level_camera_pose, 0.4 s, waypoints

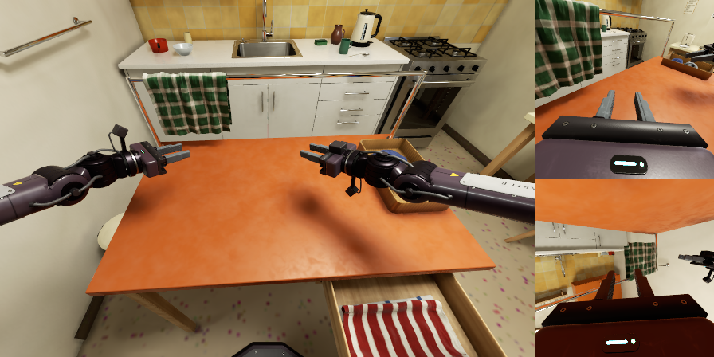R 125 395 496, -68 26 68, -71 0 -71, 35. L -259 397 497, 68 26 68, 71 0 -71, 35. Base. Head 0 46. Camera 1411, 0 72 69, 100 0 0
R531599374432526568429500429035 L435599374568526568571500429035 B500500500 E500500

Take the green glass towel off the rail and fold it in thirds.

R531599374431526568429500429035 B560592499
